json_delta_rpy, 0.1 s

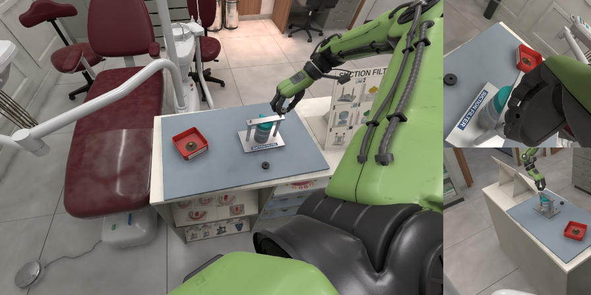R 437 -488 172, 4 3 -100, 27 96 4, 19, tips 15 30 124, 24 63 124, 6 65 124, -10 43 56. Base. Camera 113 -38 650, 50 -30 -81, -52 -86 0

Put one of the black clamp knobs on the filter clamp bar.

{"arm": {"grip": 0.04}}
